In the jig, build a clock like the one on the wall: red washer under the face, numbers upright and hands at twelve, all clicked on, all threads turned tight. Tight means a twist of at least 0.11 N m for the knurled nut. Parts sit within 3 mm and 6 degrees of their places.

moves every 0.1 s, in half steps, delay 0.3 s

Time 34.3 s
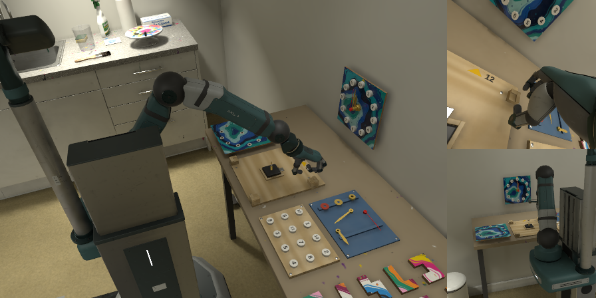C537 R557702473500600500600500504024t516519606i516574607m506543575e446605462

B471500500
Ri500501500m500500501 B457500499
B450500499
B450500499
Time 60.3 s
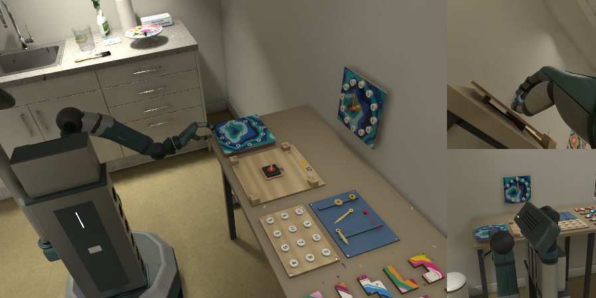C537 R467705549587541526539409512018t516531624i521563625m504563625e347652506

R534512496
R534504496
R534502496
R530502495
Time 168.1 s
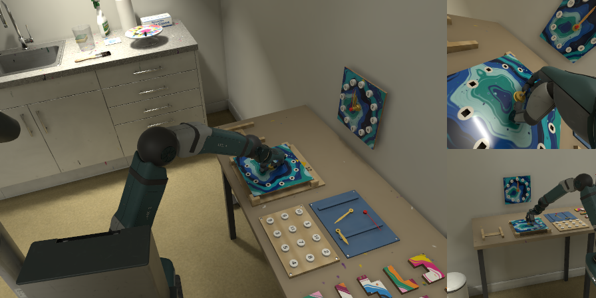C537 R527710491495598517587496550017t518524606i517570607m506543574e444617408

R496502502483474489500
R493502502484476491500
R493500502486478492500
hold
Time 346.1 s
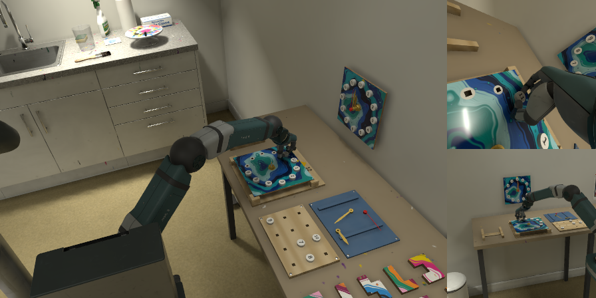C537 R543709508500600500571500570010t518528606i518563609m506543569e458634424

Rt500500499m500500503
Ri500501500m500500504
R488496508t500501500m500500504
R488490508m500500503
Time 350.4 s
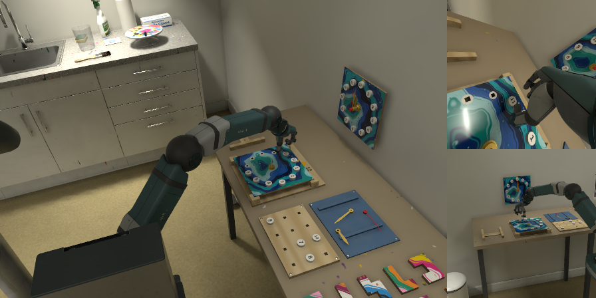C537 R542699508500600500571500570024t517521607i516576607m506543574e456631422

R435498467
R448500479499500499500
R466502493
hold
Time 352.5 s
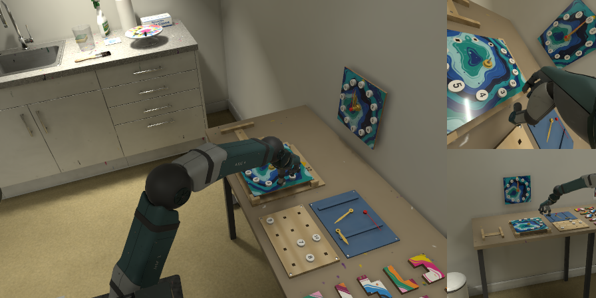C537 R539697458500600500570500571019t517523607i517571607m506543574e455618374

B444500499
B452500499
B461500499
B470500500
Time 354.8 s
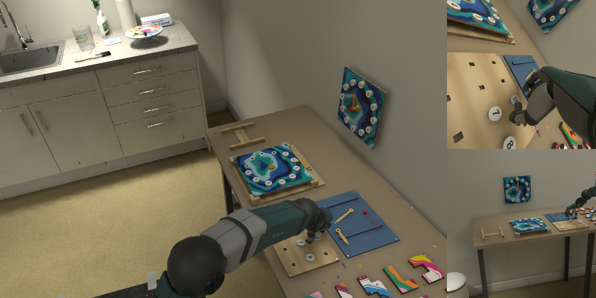C537 R553711412500600500571500571017t517524606i517569607m506543573e472621330

hold
hold
hold
hold
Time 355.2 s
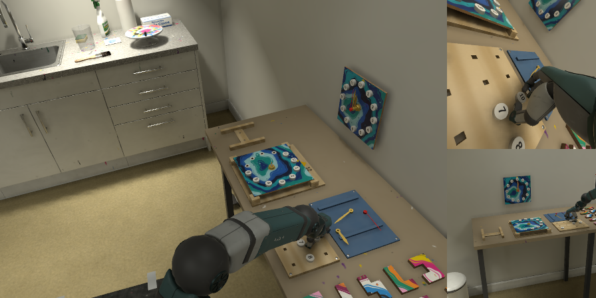C537 R553715412500600500571500571017t517524607i517570608m506543574e474622332

hold
Rt501505500i501495500
hold
Ri501495500
Ri500495500
Rt500498499i500499499
Rt499499499i500498499m500500499
Rm500500497
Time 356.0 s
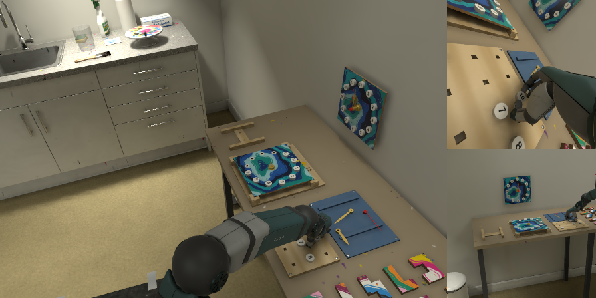C537 R553715412500600500571500571011t518528607i518565608m506543574e473622332

Rt500502499i500498499
Rm500500497
Rm500500497
Ri500498500
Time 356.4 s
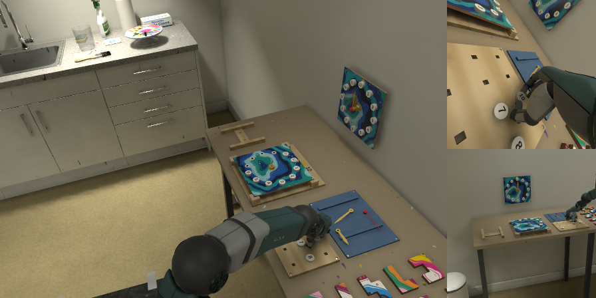C537 R553715412500600500571500571011t517527606i518563607m507543572e473622332

R489496509t500501500
R489486509m500500499
R486468509
R486448509
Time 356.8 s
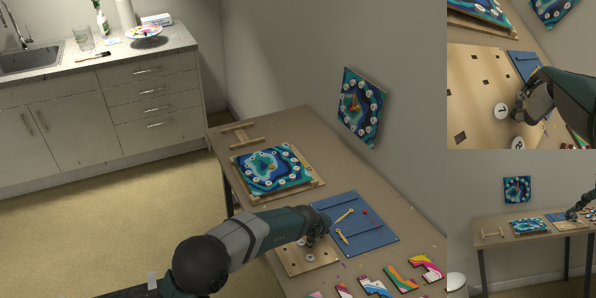C537 R553715412500600500571500571010t518528606i518563608m507543569e473622332

R496436516
R509432528t500502499i501497499
R520444538
R524470542
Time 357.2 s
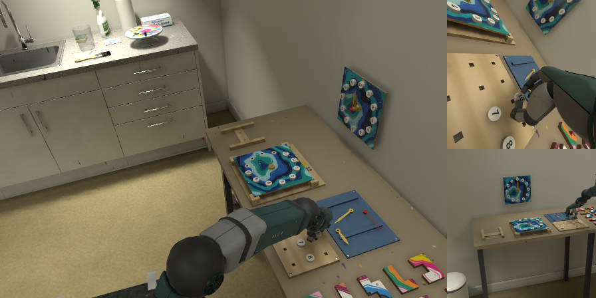C537 R553707412500600500571500571010t518529606i518563608m507543568e472620330

R517492535
R502500521
hold
hold
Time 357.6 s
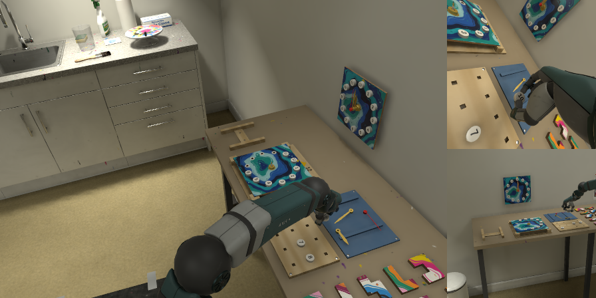C537 R560697418500600500571500571009t518529606i518563608m507543568e474623332

hold
hold
hold
R486502506
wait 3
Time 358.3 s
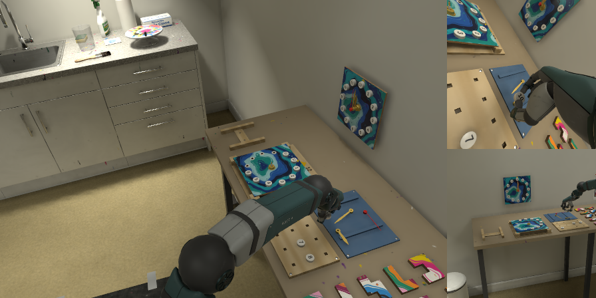C537 R561697419500600500571500571009t518529606i518563608m507543568e476624334

hold
B505500500
B513500500
B523500500
B532500500
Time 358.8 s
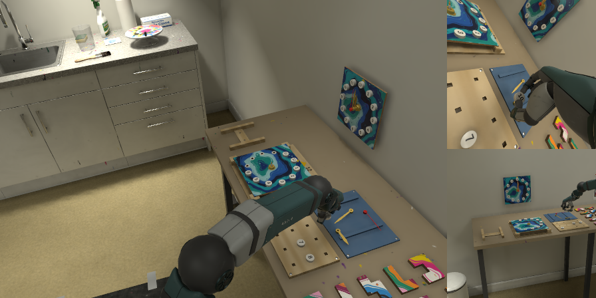C537 R561697419500600500571500571009t518529606i518563608m507543568e476624334

B541500500
B548500500
B554500500
B560500500
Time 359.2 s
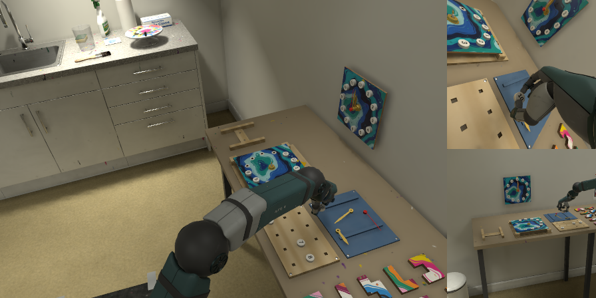C537 R558697429500600500571500571009t518529606i518563608m507543568e473624342

B565500500
B568500500
B569500500
B570500500
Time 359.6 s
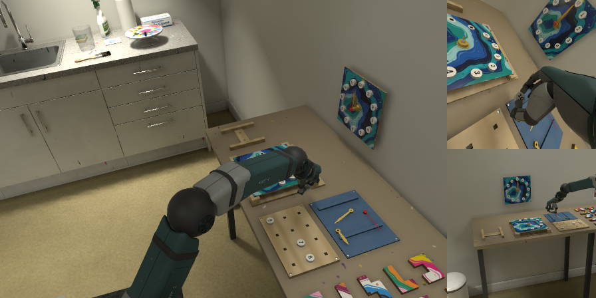C537 R551697452500600500571500571009t518529606i518563608m507543568e467624364

B569500500
B567500500
B563500500
B559500500
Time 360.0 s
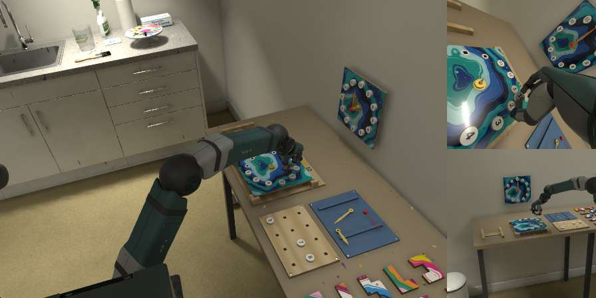C537 R542697481500600500571500571009t518529606i518563608m507543568e458624393

B553500500
B546500500
B538500500
B529500500
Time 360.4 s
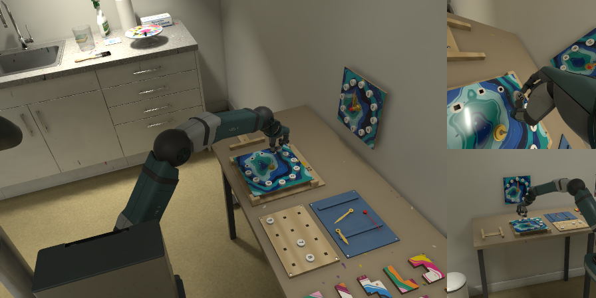C537 R535697507500600500571500571009t518529606i518563608m507543568e450624419

B520500500
B510500500
hold
hold
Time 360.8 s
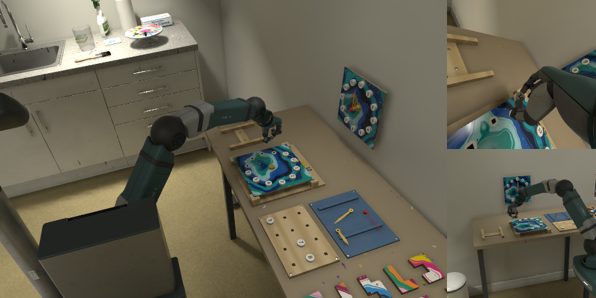C537 R530697522500600500571500571009t518529606i518563608m507543568e445624435

R491514492499504499500 B500500500
R495528476499506499500
R499532469499508499500
R499530472500508500500
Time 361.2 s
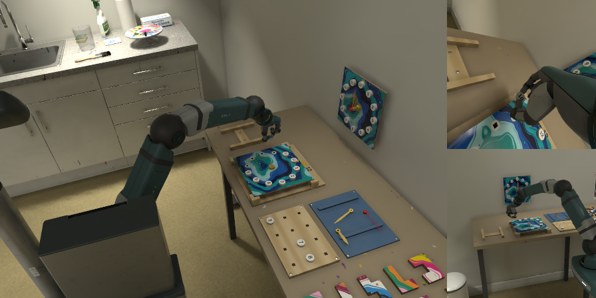C537 R530697522500600500571500571009t518529606i518563608m507543568e445624438

R497528483
R494526495499502499500
R492518503
hold
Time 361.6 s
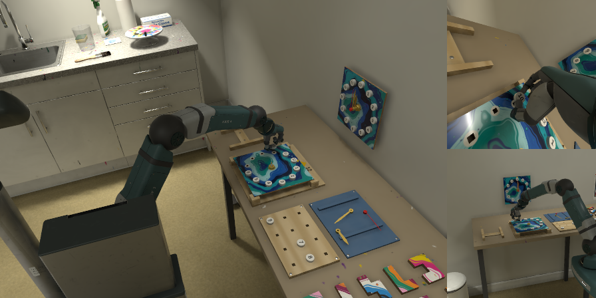C537 R532704515500600500574500567009t518529606i518563608m507543568e445623435

hold
hold
R488500508
hold
hold
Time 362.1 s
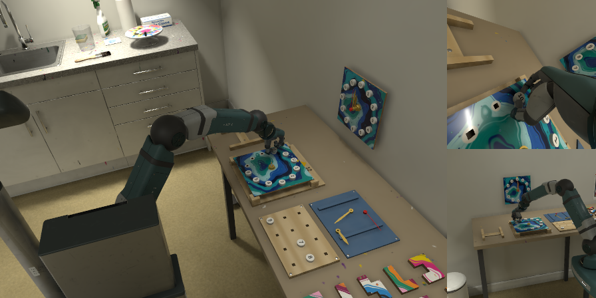C537 R532707514500600500574500567009t518529606i518563608m507543568e446623435

hold
hold
R490504507
R492506509
R490508510
R489510509
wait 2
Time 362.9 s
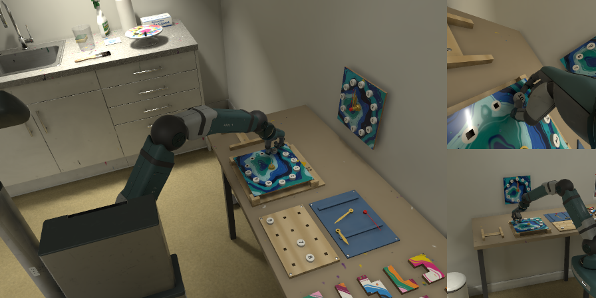C537 R533708514500600500574500567009t518529606i518563608m507543568e446624435

hold
R489502509
R489498509
R489494509
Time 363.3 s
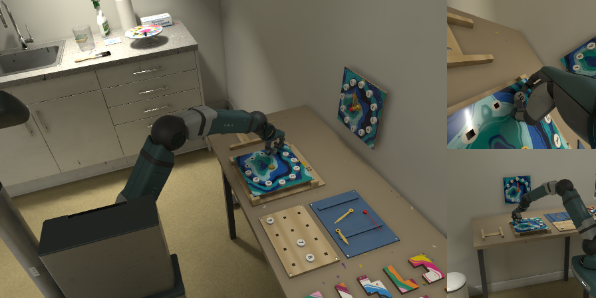C537 R533708514500600500574500567009t518529606i518564608m507543568e446624436

R488492508
R489494506
hold
hold
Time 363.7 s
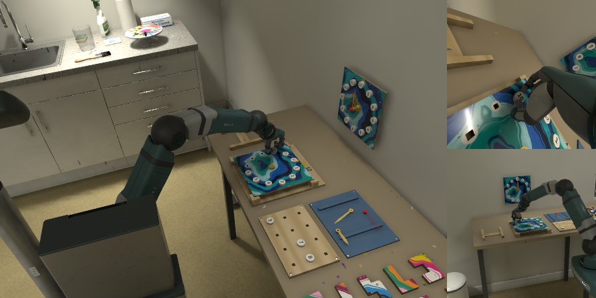C537 R533707514500600500574500567009t518529606i518564608m507543568e446624436

R489500509
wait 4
R488504508
R489508506
R490512507
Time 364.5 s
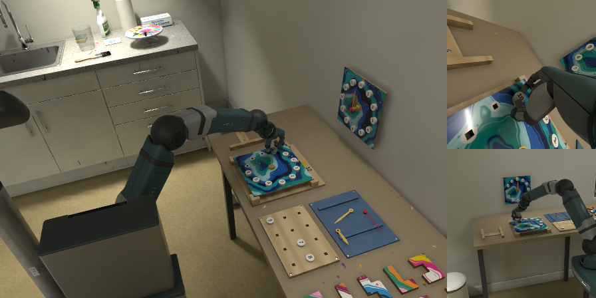C537 R533707514500600500574500567009t518529606i518564608m507543568e446623435

R489512509
hold
hold
hold
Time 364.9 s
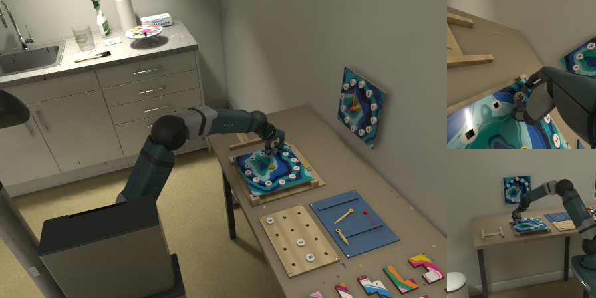C537 R533708514500600500574500567009t518529606i518564608m507543568e446624436

R490502507
R490498507
R489494509
R488492508
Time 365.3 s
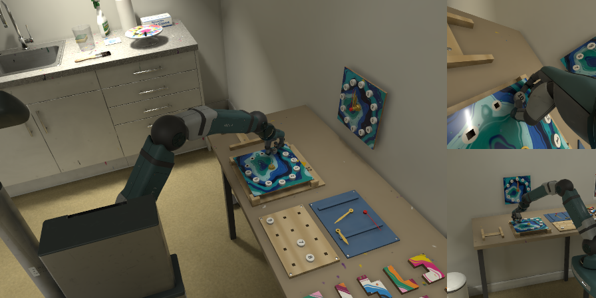C537 R533708514500600500574500567009t518529606i518564608m507543568e446624436

R488494508
hold
hold
hold
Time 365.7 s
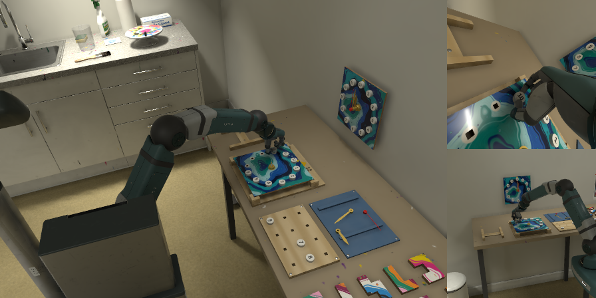C537 R533707514500600500574500567009t518529606i518564608m507543568e446623435

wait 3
R489504506
R489508506
R489510506
R488510508
hold
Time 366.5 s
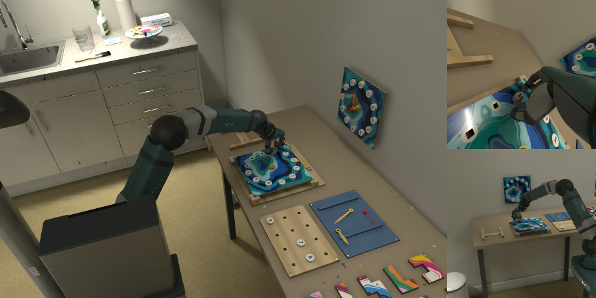C537 R533707514500600500574500567009t518529606i518564608m507543568e446623435

hold
hold
R489502509
R489498509
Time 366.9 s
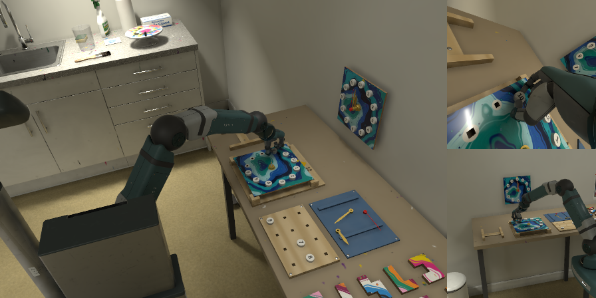C537 R533708514500600500574500567009t518529606i518564608m507543568e446623435

R489492509
R490490507
R489494506
hold
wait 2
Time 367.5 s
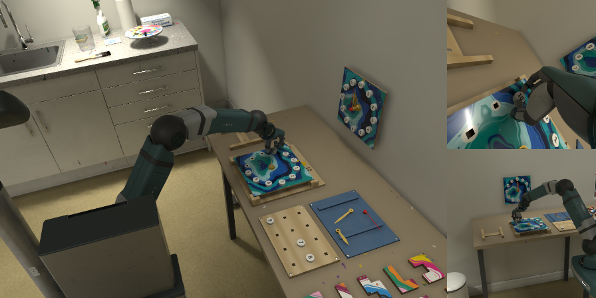C537 R533707514500600500574500567009t518529606i518564608m507543568e446623435

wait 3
R489504509
R490508510
R490512510
R489510509
R488506508
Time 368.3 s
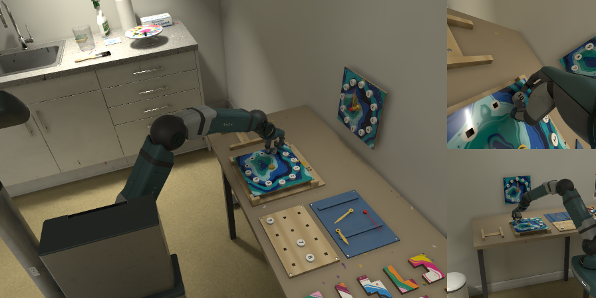C537 R533707514500600500574500567009t518529606i518564608m507543568e446623435

hold
hold
R490502507
R490498507
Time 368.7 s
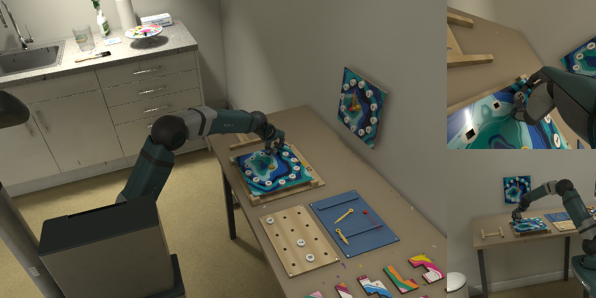C537 R533708514500600500574500567009t518529606i518564608m507543568e446624436

R488494508
R488490508
hold
hold
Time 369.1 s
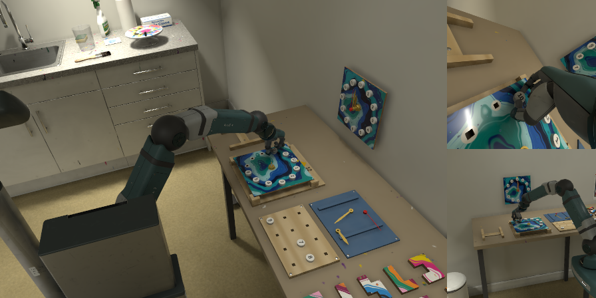C537 R533708514500600500574500567009t518529606i518564608m507543568e446624436

hold
hold
R489500509496502502500
R489498509493500504500
R490498510490500507500
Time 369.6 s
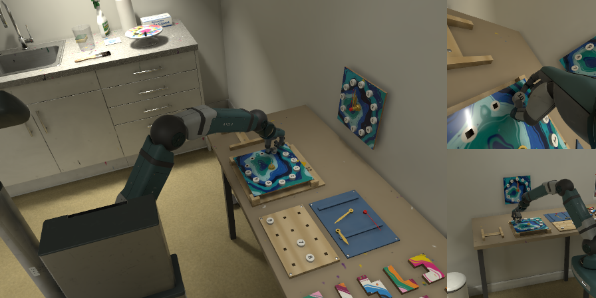C537 R533707514500600500574500567009t518529606i518564608m507543568e446623435

R489500509490500510500
R489502509490502510500
R489502509489500509500
R489502509489500509500
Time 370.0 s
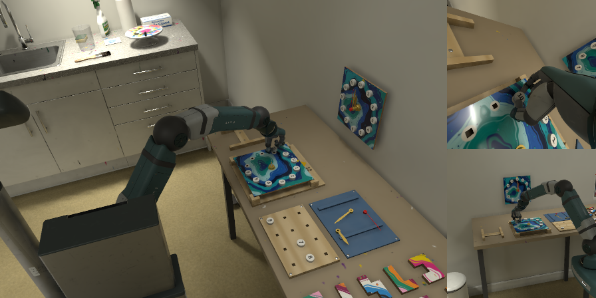C537 R533706514495600495574507567009t518529606i518564608m507543568e447625436

R489502506489500509500
R489502506490500507500
R489502506493500504500
hold
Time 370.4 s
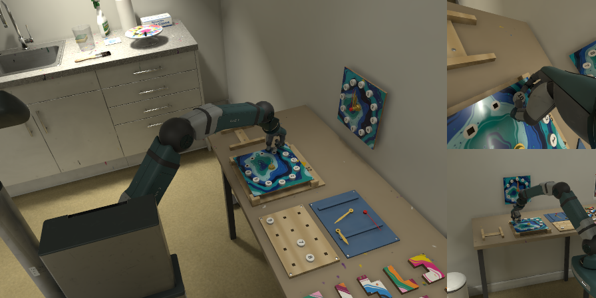C537 R532706514487598488573518566009t518529606i518564608m507543568e450628439

hold
hold
hold
hold
R492500506499502499500
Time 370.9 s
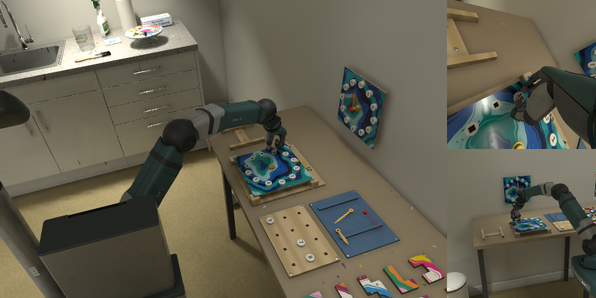C537 R532706514483597485572523566009t518529606i518564608m507543568e452631441

hold
R490502505
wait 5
R490504505
R490508505
R490512505
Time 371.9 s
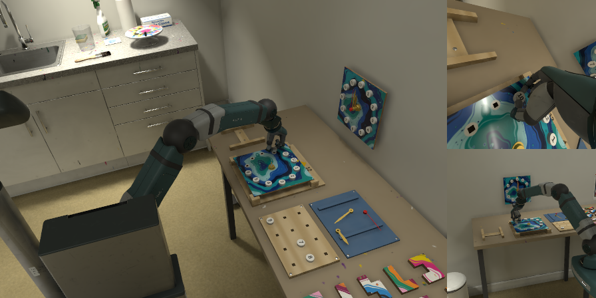C537 R532706514483597485572523566009t518529606i518564608m507543568e452631441

R489512506
hold
hold
hold
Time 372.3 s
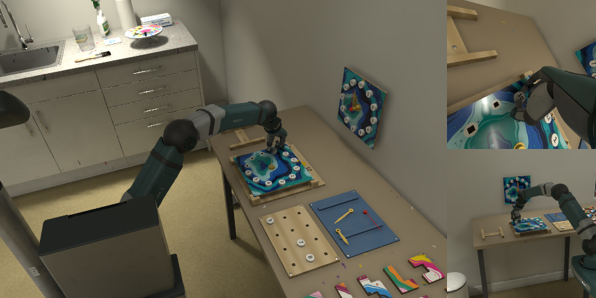C537 R532708514483597485572523566009t518529606i518564608m507543568e452631441

Rt500501500i500498499
Rt500500499i500499500
Rt500498500i500502500
Rt500495500i500505500
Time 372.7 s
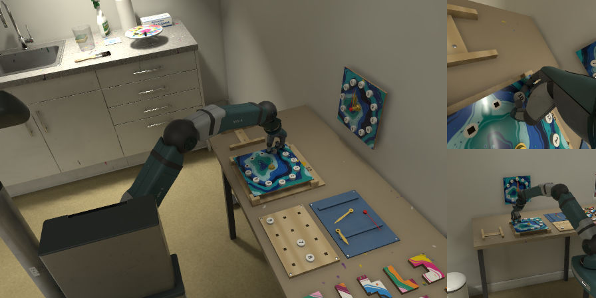C537 R532709514483597485572523566009t518529606i518564608m507543568e452631441

Rt500495502
Rt499497500i499504500m500500502
Rm500500503
R490502505i499502500
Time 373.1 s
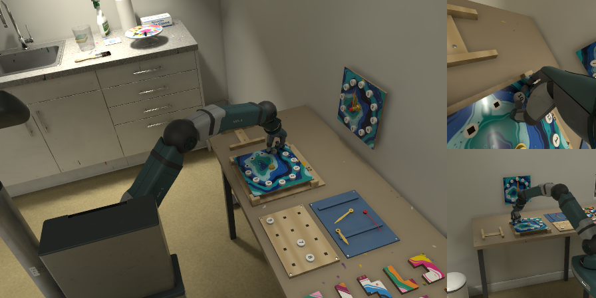C537 R532709514483597485572523566014t518526606i518566608m507543568e452631441

Rm500500501
hold
R489496506
R489488506i500501500
R490486505501500496500m500500501
